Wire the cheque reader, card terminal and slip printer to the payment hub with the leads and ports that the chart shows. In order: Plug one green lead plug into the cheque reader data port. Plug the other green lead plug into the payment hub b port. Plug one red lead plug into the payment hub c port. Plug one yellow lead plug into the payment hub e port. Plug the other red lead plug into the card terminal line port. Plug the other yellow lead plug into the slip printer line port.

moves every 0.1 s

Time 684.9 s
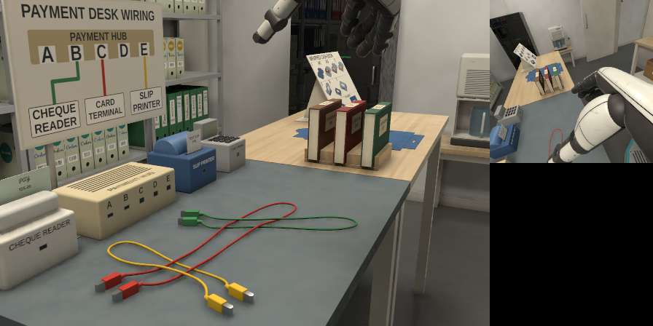C516 R525502434464569562585498552136t521485675i530648677m506649678r482650673l460647646e623451358

R501499500
Ri499500500m500498500
Ri497500500m500473498r500485502l500497502
Ri494500500m501437479r501441491l502469509
Ri493500499m502425446r502418458l509424494
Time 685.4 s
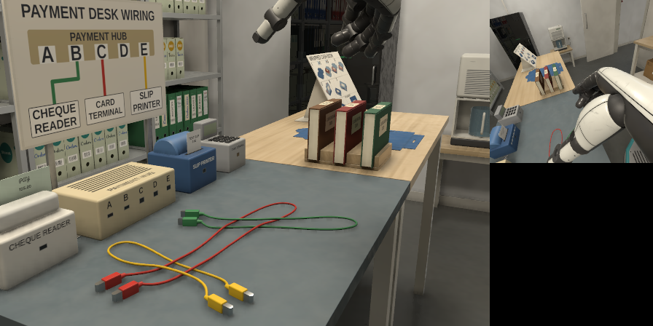C516 R525502433464569562585498552116t521484675i525648677m506596664r483603668l462622654e623451358

Rm503449441r503434425l510416453
Rm502481460r502473443l505453435
Rm501496486r501495474l502490452
Rm500499491r501500496l500501485
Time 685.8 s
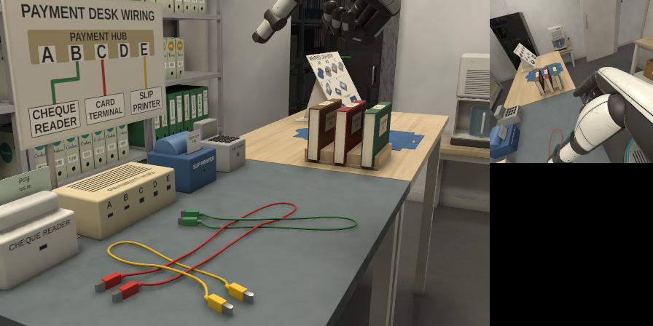C516 R525502433464569562585498552097t521484675i522643678m509562611r485556600l470555588e623451358

Ri500501500r501500493l501500494
R497503507501498499500t500506501i500496500r500501494
R489509518503494498500t500511501i500490500
R480516528505490496500t500513501i500488500
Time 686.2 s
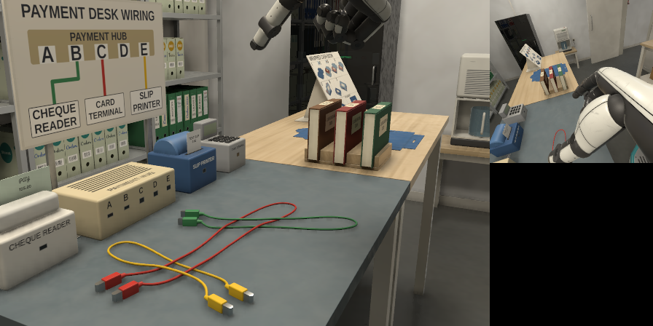C516 R521505438462569562582494557083t522494676i522635678m509562606r486557594l470555585e621452359

R474522533505487495500t500513500i500489500
R472526533505485495500t500512500i500488500
R472531532504484496500t500512500i500489500
R474535529502484496500t500512500i500489500
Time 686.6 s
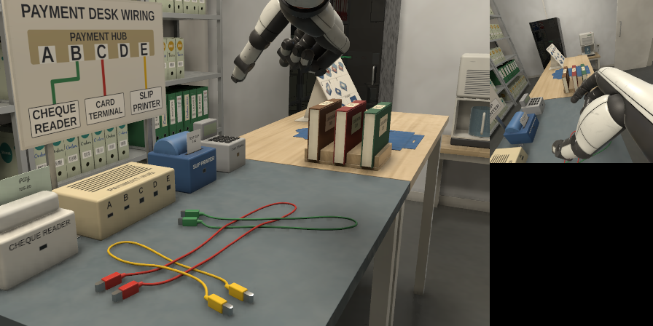C516 R508517452455568557567484572060t522510677i522620678m509562606r486557594l470555585e614453362

R476538526501483496500t500511500i500488500
R478541521499483496500t500510500i500488500
R480544517498483496500t500510500i500488500
R484546513496484497500t500510500i500494500
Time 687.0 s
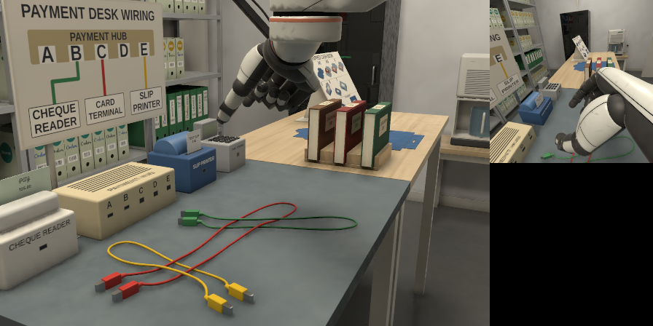C516 R497536461448573544546481587038t522523677i522604678m509561606r486557594l470555585e607456367

R487549510495484497500t500510500i500495500
R490550506494484497500t500499500i500498500
R493551502492485497500t500507499i500487498m500500498r500500498l500500498
R496551498491486498500t500502500i499497500m500501500r500500499l500500499
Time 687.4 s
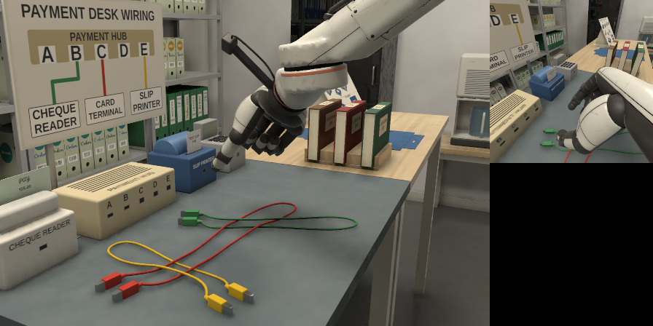C516 R492559462444579524525489596027t522531676i522596677m509561604r486557593l470556584e602459373

R499550494490486498500t500504500l500500501
R499548494492489498500t500506499i500496499m500501500l500500501
R495540496495494500500t500502500i500501500m500500501
R495529497497497500500
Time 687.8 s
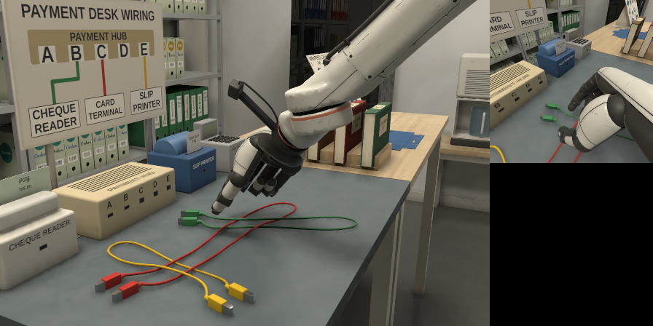C516 R489579459443582508512499599024t522534676i522597678m509562605r486557593l469555584e596463380

R498512498m500500501
hold
hold
hold
hold
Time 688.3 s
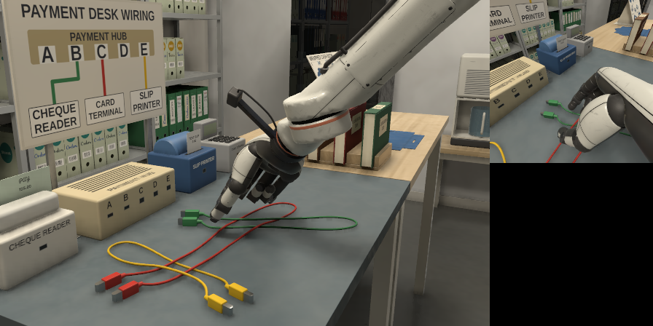C516 R489580459443582507511499599026t521533676i522599678m509562606r486557593l469555584e595465381

hold
R502498501
hold
R501498500
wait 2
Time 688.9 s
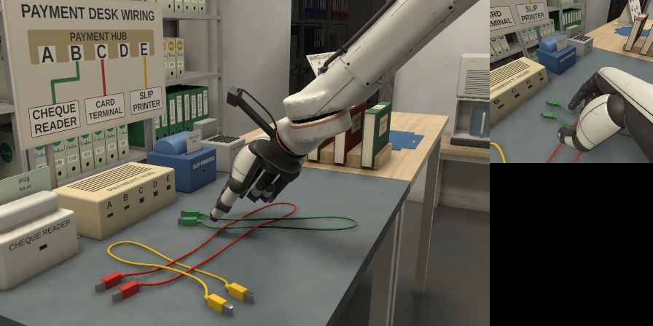C516 R489580459443582507511499599026t521533676i522599678m509562606r486557593l469555584e595465381

Rt501513500
Rt501515501
Rt501516500
Rt502517498
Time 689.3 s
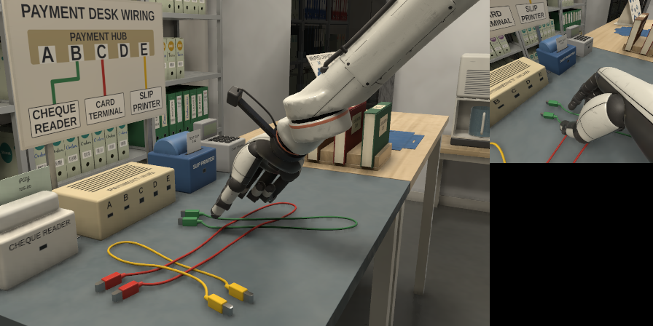C516 R489580459443582507511499599009t523550677i522599678m509562606r486557593l469555584e595465381

Rt502513498
hold
hold
hold
hold
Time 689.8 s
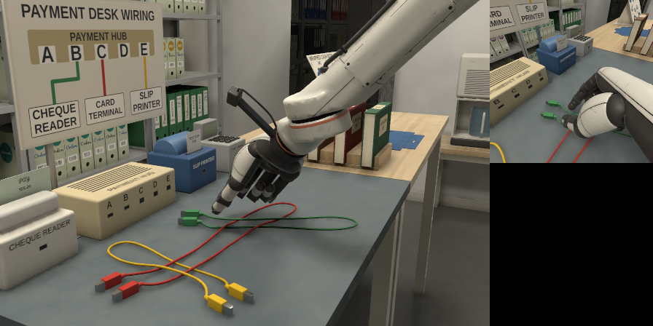C516 R489580459443582507511499599000t525561675i522599678m509562606r486557593l469555584e595465381

R490500501500499500500
R478502502
R472509502501498500500
R475514501
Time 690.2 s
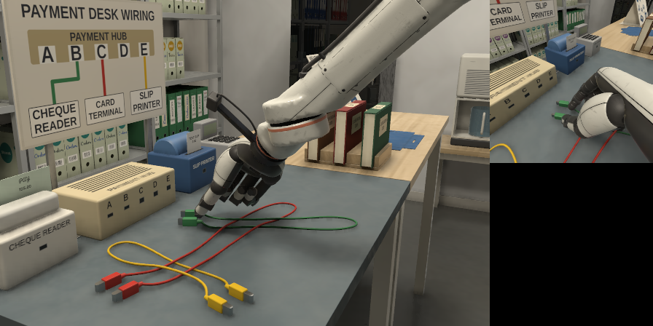C516 R480583460443582506509498600000t525561675i522599678m509562606r486557593l469555584e589468383

R486516501
R496513501
R501507500
hold
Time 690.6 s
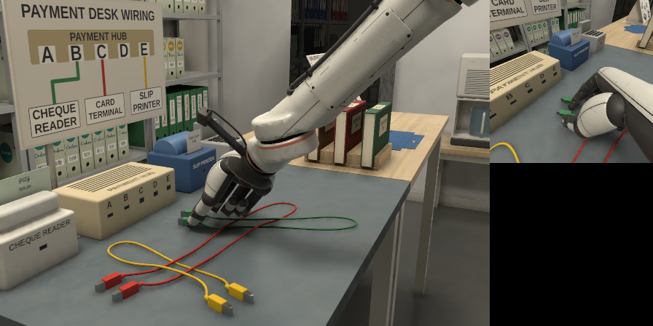C516 R477587460443582507509498600000t525561675i522599678m509562606r486557593l469555584e585472384

hold
Rt497496501i500497500
Rt497499501i500495500
Ri499495500
Ri499495500
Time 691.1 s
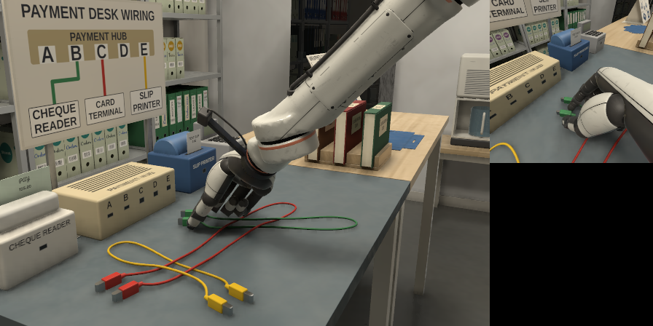C516 R477587460443582507509498600000t523560676i522595678m509562606r486557593l469555584e585472384

Ri500495500
Ri500494499
R501501499i500493499
Rt499498500i500498500
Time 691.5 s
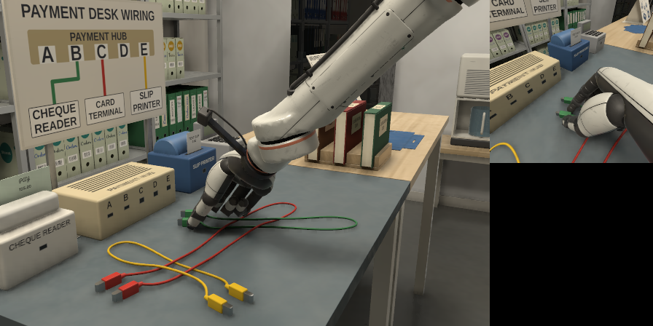C516 R477587460443582507509498600000t523560676i522591678m509562606r486557593l469555584e585472384

Rt500507497i501491497m500500497r500500498l501500498
Rt501517493i503482494m500499495r500500496l501501496
Rt502523490i504477492r500500496
Rm500500495r500500496l501501496
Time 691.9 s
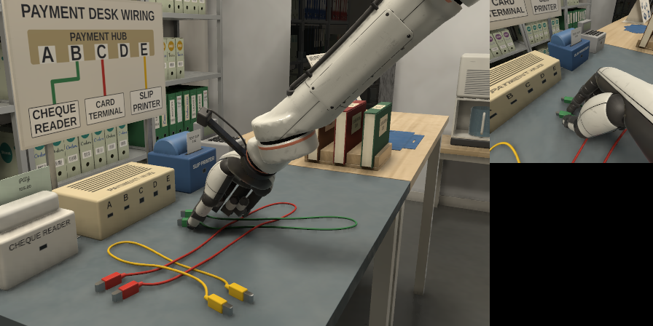C516 R477587460443582507509498600000t523561675i522588677m509561602r486557590l470556581e585472384

Rt501521492m500500495r500500496l501501497
Rm500500496r500501496l501501497
Rm500500496r500501496l500501497
Rm500500496r500501496l500501497
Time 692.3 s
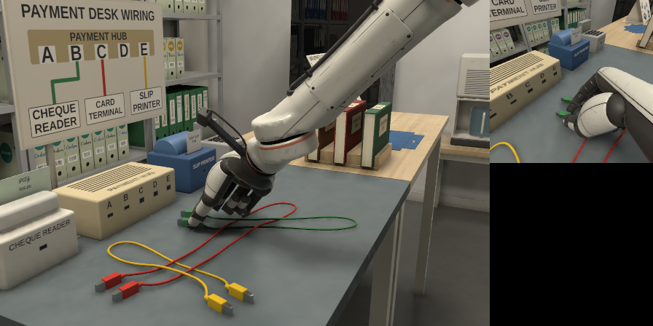C516 R477587460443582507509498600000t523561675i523588677m509562596r486558585l470558577e585472384

Rm500500496r500501496l500501497
Rm500500496l500501497
Rm500501497r499502498
R501498500
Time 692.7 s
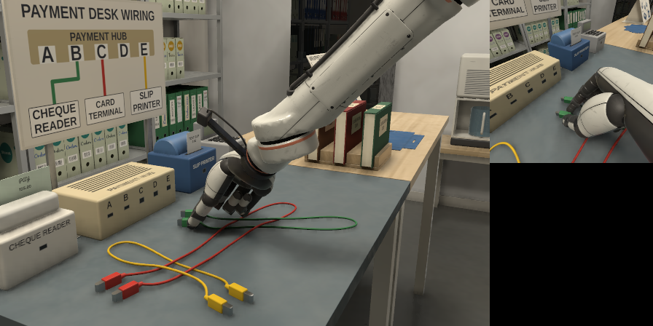C516 R477587460443582507509498600000t523561675i523588677m509562591r486559581l469559573e585472384

R501491500m500502498r499502498
R500482499499500500500t501518493i502481494l500500499
R497478495495501501500t501515494i502484495
R494481492491503501500t500513495i501487496r500501499
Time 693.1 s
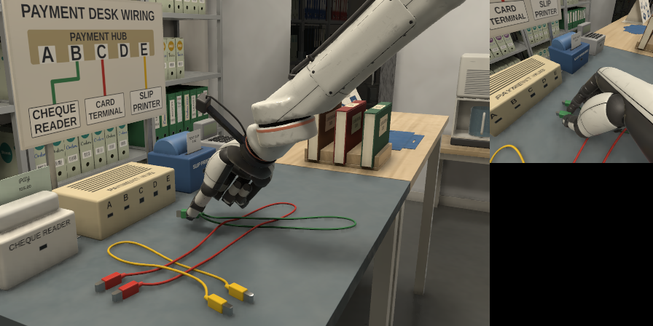C516 R476582459442582505510501599000t523561675i522588677m509564589r485561579l469559572e587470383

R491485489488504502500t500515494i502484495
R490488487487504502500t501518493i503481494
R489489485486504502500t502520492i504479493
R487489484484505502500t502521491i504478493
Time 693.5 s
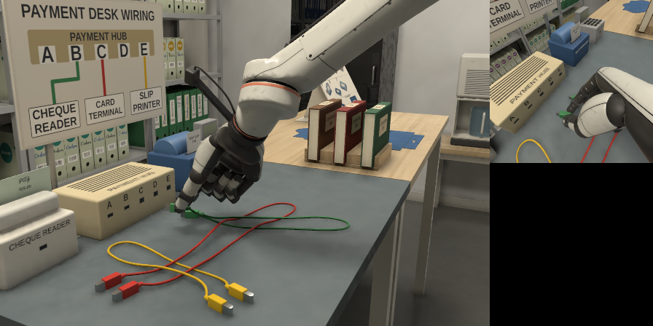C516 R472576453440580494516520597000t522561675i522588677m509564589r486561579l469559572e588469382

R487488483482505502500
R487489482482505503500
R487489482482505503500
R487490482482505503500
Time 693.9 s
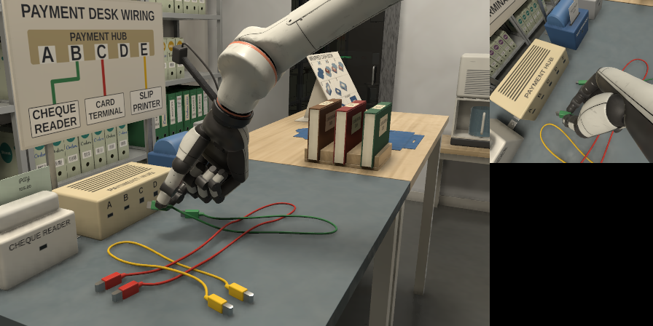C516 R465572444436574479523545586000t523562675i523589678m509564589r486561579l469559572e586471383

R487491483482505503500
R487493483482505503500
R487495483482505503500
R488496483482505503500
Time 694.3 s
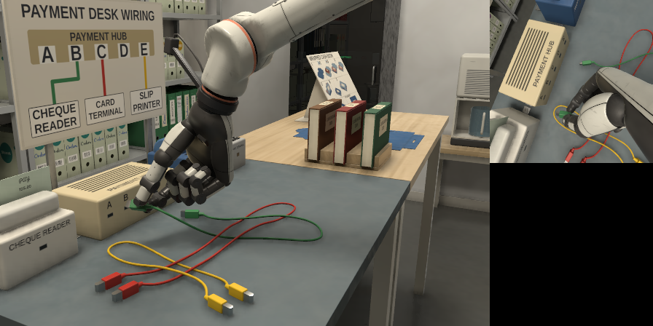C516 R458568436430564467528566570000t523562675i523589678m509564589r486561579l469559572e583473385

R488497483482505503500
R488498483482505503500
R488500482482505503500
R488501482482505503500
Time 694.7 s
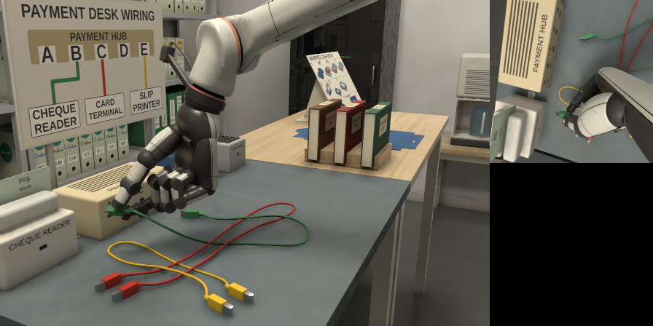C516 R452567427425551458530583547000t523562675i523589678m509564589r486561579l469559572e580478387

R489502482482505503500
R488503482482506503500
R488504482482506503500
R489504482482505503500
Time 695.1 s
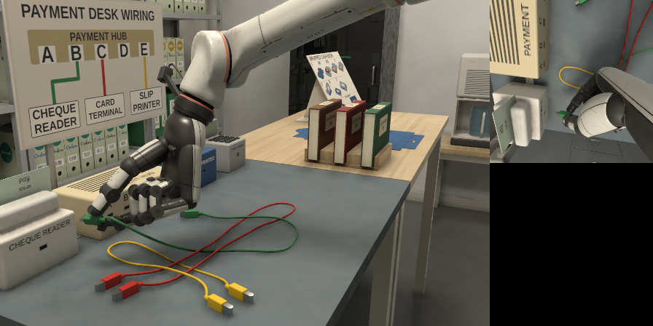C516 R445568419419536453529593521000t523562675i523589678m509564589r486561579l469559572e577482389

R488507484482505503500
R486511487483506503500
R485517494485505502500
R487523501489503502500
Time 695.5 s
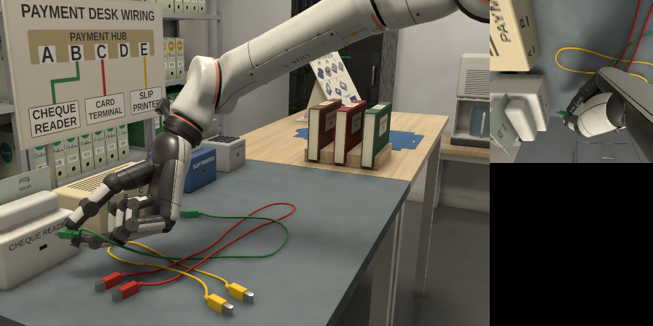C516 R438571413415521453526596496000t523562675i523589678m509564589r486561579l469559572e572490392

R491521505493502501500
R498510504
R502501502
Rt502517493i502480493
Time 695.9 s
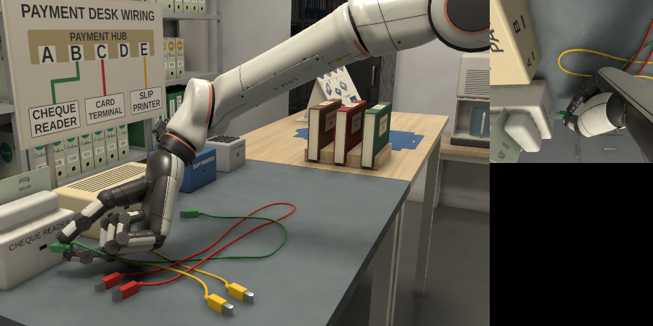C516 R436576414414518453525596490000t523562675i523589678m509564589r486561579l469559572e569496395

Rt502510497i501488497
R499500501t501507498i501491498
R494502503500501499500t500507497
R494502503500501498500t500508497i502490497
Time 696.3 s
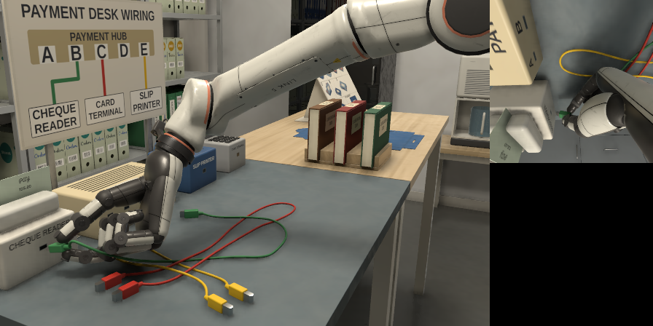C516 R434577415413518453526596490000t523561676i522589678m509564588r486561579l469559572e568497395

R498501502t500510497i502488497
Rt500509497i502490497
Ri501490497
hold
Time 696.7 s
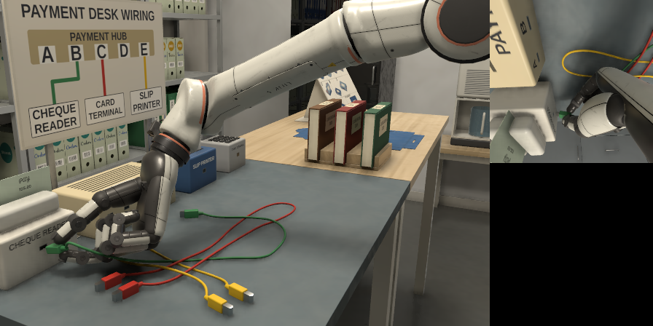C516 R433578415414519454527596490000t523560676i522589678m509564588r486561579l469559572e567499395

R501499500500501501500
R500499501501501502500
R498499502501501503500
R495499503
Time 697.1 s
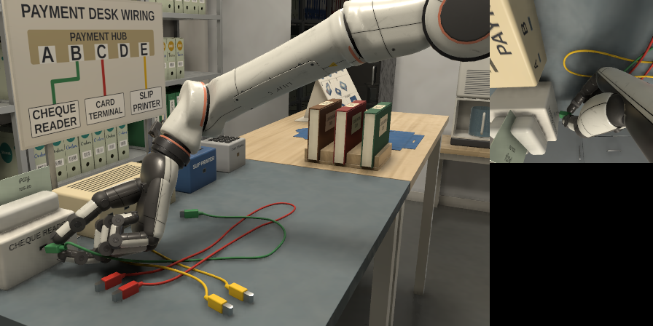C516 R432578416413518455525596490000t522560676i522589678m509564588r486561579l469559572e567498395

R496499503
R498498501t501510497i502489497
Rt501512496i502486496
Rt502514495i503484495
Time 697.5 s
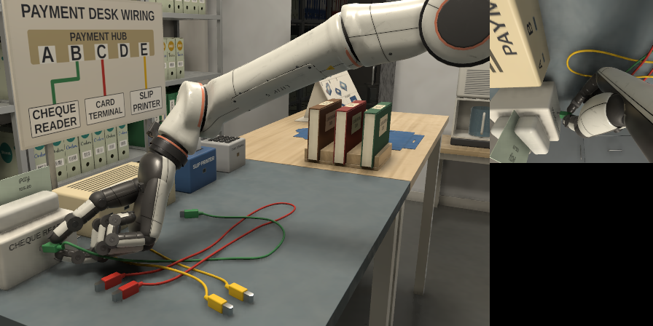C516 R431578416412517455524596490000t521561676i522589678m509564588r486561579l469559572e567500396

Rt502517493i503481494
R499500501499501501500t503526489i505472490m500500501l501500501
R497502501t503529487i505469488
R496502502499500501500t504529487
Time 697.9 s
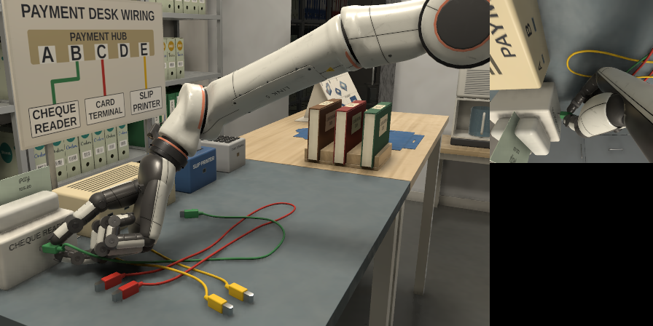C516 R431578417412517455524596489000t520562675i522589678m509564589r486561579l469559572e566501396

R494499502500500500500
R492498502501500498500
R491497501501500498500
R492497501501500499500
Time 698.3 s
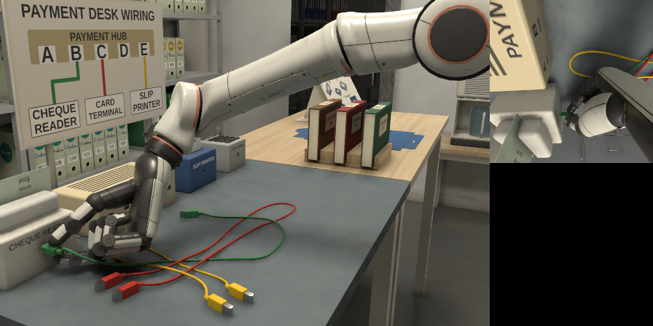C516 R430579417413519455527596489000t517564674i522589678m509564589r486561579l469559572e565504397

R494498500
hold
hold
R498498498
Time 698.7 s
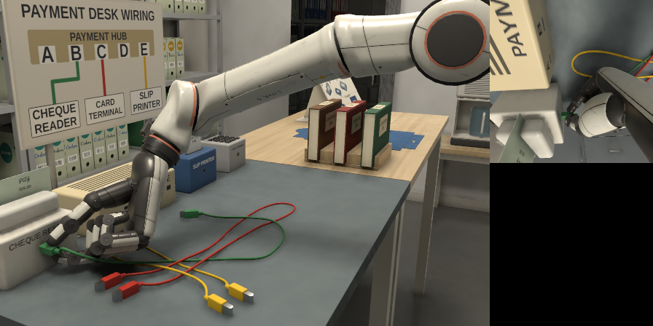C516 R429579418413520455527596489000t517564674i522589678m509564589r486561579l469559572e565505397

R500498497
R501498497
R502499497
hold
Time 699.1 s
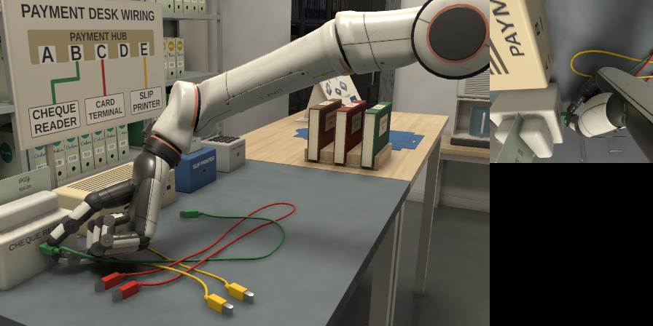C516 R429579417413519455526596490000t518563675i522589678m509564589r486561579l469559572e565503396

hold
Rt502499500i501495498l502500500
Ri499506500
hold
Ri499506499
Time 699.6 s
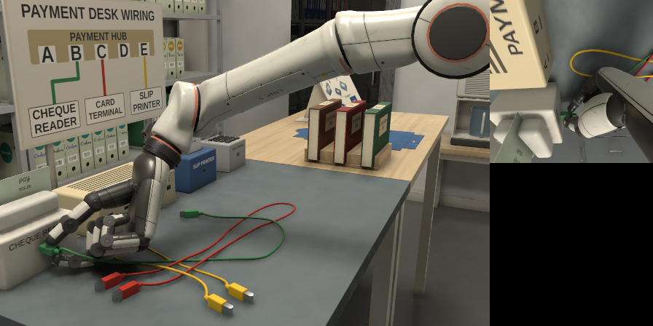C516 R429579417413519455527596490000t520561675i521594678m509564589r486561579l470559572e565503396

Rt500500499i499506500
Ri500502501
hold
Ri500498501
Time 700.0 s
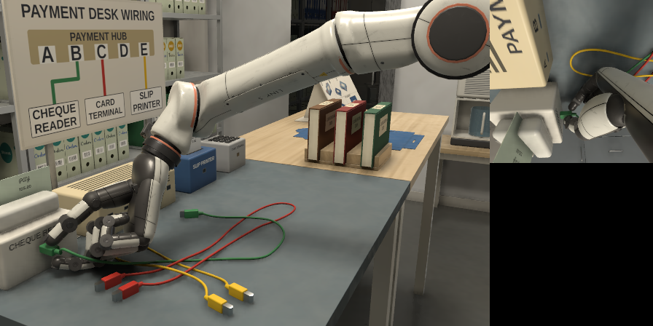C516 R429579417413520455527596490000t520560674i521597678m509564589r486561579l470559572e565503396

Rt500501500i500498500
hold
Ri500500499
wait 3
R511497502
R520495504
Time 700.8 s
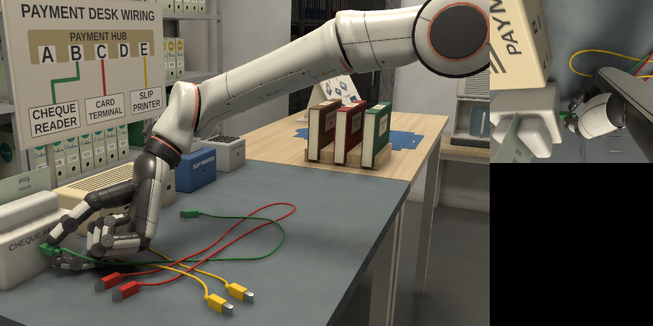C516 R431579417413520455527596490000t520561674i521596678m509564589r486561579l470559572e566502396

R521487505
R516479502i503501500
R516470503503498499500i504502500
R519467508507497498500i504502500
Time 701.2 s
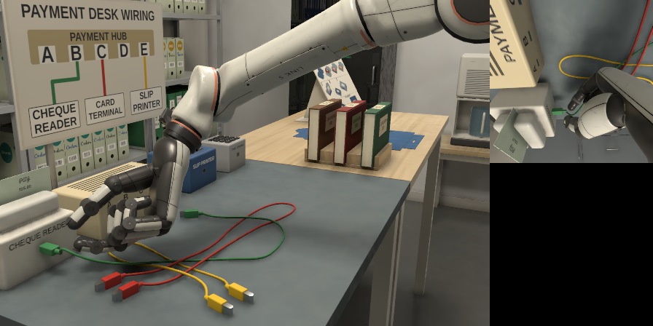C516 R438571419413520455527596491000t520561674i524597678m509564589r486561579l470559572e572492395

R521477514512496498500i504501500
R520491518516494497500i504501500
R520499519517493497500i504500500
R519499520517493497500
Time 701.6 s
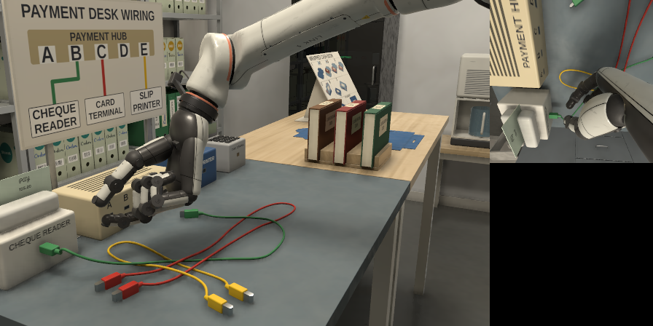C516 R447566426417533454530594514000t520561674i529599678m509564589r486561579l470559572e577484393

R520500519517494497500
R519500520518494497500
R520501520518494496500
R520500519518494496500
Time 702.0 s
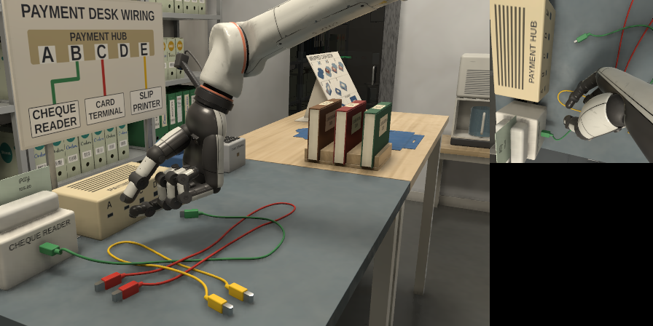C516 R456567435423547457531586540000t520561674i530598678m509564589r486561579l470559572e581479391

R520500519518494497500
R520500519518494497500
R519501519518495497500
R519500519518495497500
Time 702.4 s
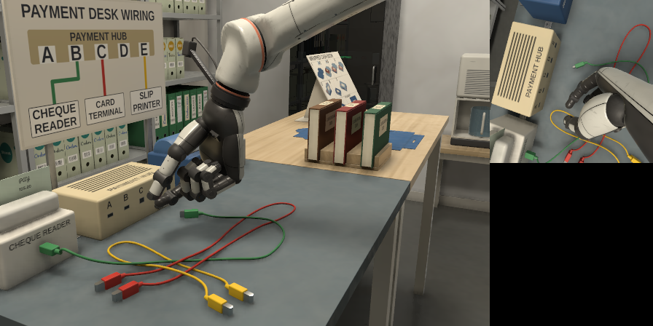C516 R464568444429561464529571564000t520561674i530598678m509564589r486561579l470559572e586474389

R520501518518494497500
R520500518518494497500
R520501519518495497500
R519501519518495497500
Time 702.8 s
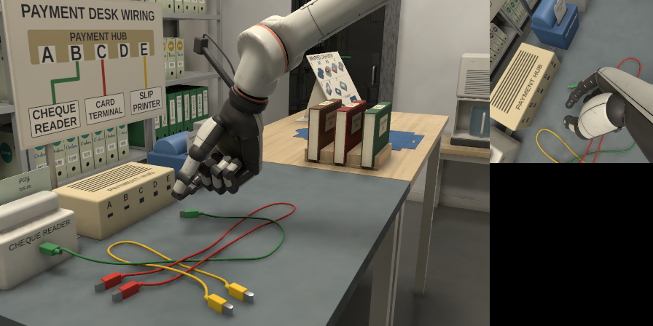C516 R473570452434571475525551583000t520561674i530598678m509564589r486561579l470559572e590469386

R520502518518495497500
R520502518518495497500
R520501518518494497500
R519501517518494497500
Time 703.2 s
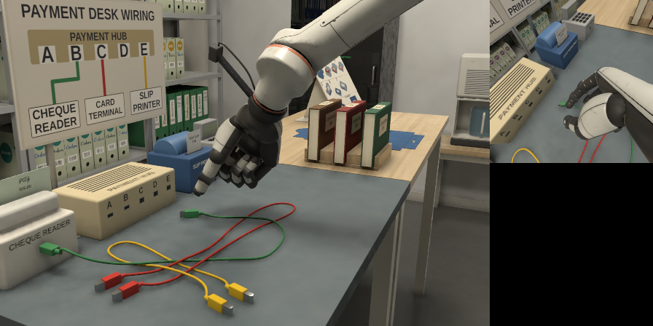C516 R482571461439579489518527595000t520561674i530598678m509564589r486561579l470559572e594466384

R516502515515495497500
R513503512513496498500
R512503511512497499500
R507511509510498499500
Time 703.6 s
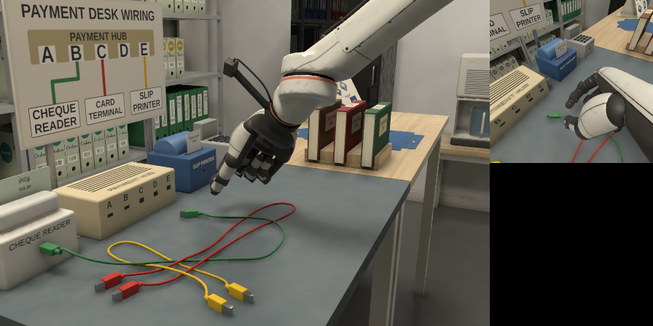C516 R488573468442582501512506599000t520561674i530598678m509564589r486561579l470559572e596465384

R501520507508498499500
R498517503
hold
hold
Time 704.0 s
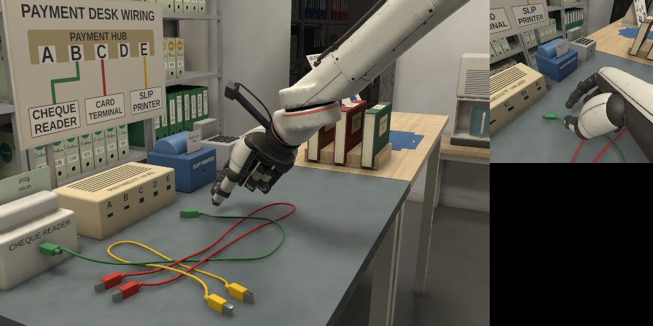C516 R487579470443582506510499600000t520561674i530598678m509564589r486561579l470559572e593467386

hold
R490502501501499500500
R479505502501498500500
R476513502501498500500
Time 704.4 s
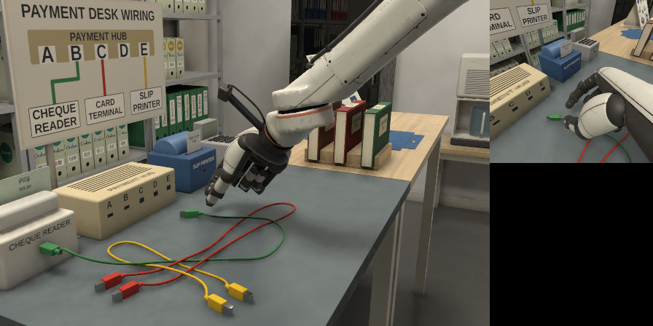C516 R483580470443582506508499600000t520561674i530598678m509564589r486561579l470559572e590470387

R480517502
R488518501500499501500
R496513501
R501506501
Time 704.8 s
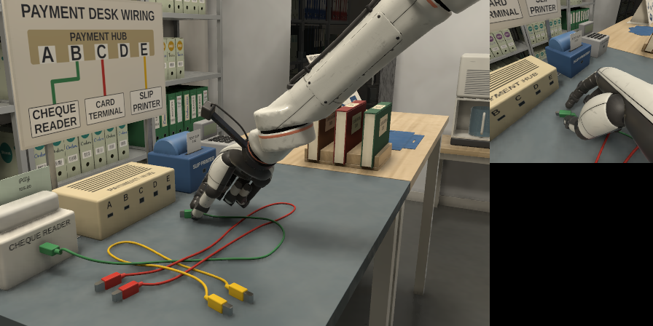C516 R477587471443582505506498600000t520562674i530598678m509564589r486561579l470559572e585475390

R501503500
hold
hold
R501501500t500496503i491502501m499498516r500496515l500496513
